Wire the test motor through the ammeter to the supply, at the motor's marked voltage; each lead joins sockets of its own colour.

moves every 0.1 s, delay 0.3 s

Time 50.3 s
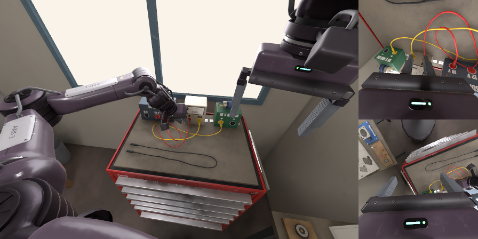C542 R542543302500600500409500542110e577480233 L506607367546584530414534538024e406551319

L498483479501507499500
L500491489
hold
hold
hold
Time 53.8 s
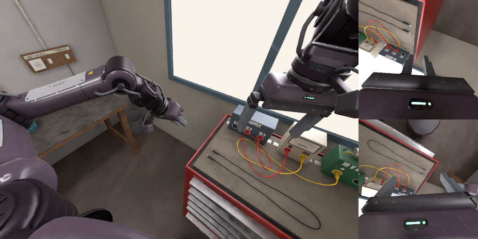C542 R552559309492599510400492500110e597492237 L504595353553582524423534553024e398548312

hold
hold
hold
hold
hold
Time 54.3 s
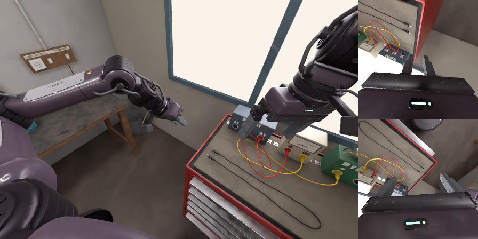C542 R554562311490599513401491491110e602496237 L504595353553581524423534553024e398548312

R502499497
R502499496
hold
hold
hold
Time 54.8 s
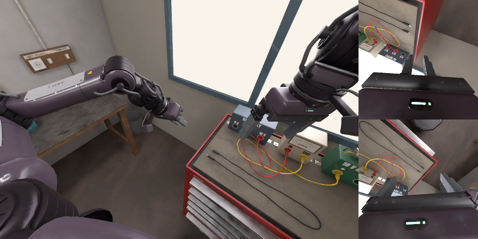C542 R554562310490599513401491491110e602496237 L504595353553581524423534553024e398548312

R499508503501497500460e499500503
R498518510503493500460e499502508
R497529518504488500460e501508516
R495539525505485499460e501514524
R494544528506483500460e500517527
R494545529506483500460e500519527
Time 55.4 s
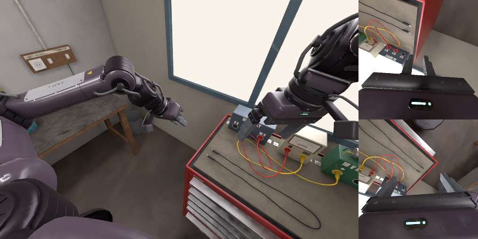C542 R553568314490598515402492484098e602498240 L504595353553581524423534553024e398548312

R494546529507483500460e498520528
R494546528507483501464e497522527
R494545528506483502500e496525528
R494545529506484502500e494526528
R495543527506486502500
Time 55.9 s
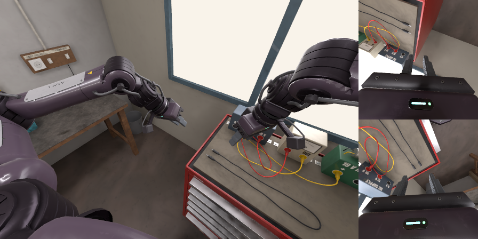C542 R550593330484597521412496453039e601508255 L504595353553581524423534553024e398549312

R495540523505488501500
R496539519504490501500
R497537515504491502500 L500499498
R498529510503493501500e493520514
R499519505502496501500e493513510
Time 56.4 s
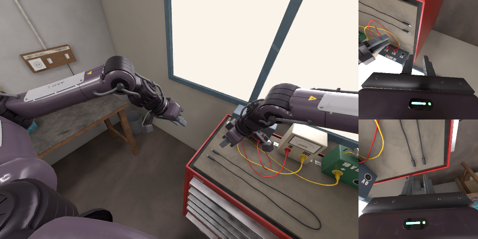C542 R546617345475594524428499430025e597522268 L504595353553582524423534553024e398548311

R500510501
R500503499
hold
hold
hold
